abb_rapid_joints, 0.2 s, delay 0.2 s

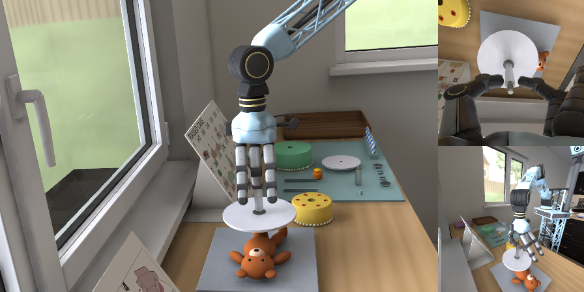R joints -31 55 18 69 -13 57 -69, 698 557 971, -2 6 -100, -45 89 6, 26, tips 0 -26 158, 30 125 157, 0 24 160, -30 124 157. Torso joints 556. Camera 235 1447 1398, 51 -81 -31, -86 -51 -9
MoveAbsJ [-30.6,54.9,17.7,68.6,-13.4,57.3,-68.8], vmax, fine, tool0;
g_MoveTo 26.4;
Set_thumb [0.0,-26.0,158.1];
Set_index [30.3,124.5,156.7];
Set_middle [0.0,23.6,160.2];
Set_ring [-30.3,124.3,157.4];
Set_torso [556.2];

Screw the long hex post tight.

MoveAbsJ [-26.4,57.7,26.8,66.2,-22.1,62.1,-107.3], vmax, fine, tool0;
g_MoveTo 26.5;
Set_thumb [0.0,-26.0,157.7];
Set_index [30.3,124.0,157.5];
Set_middle [0.0,23.5,160.2];
Set_ring [-30.3,124.6,157.2];
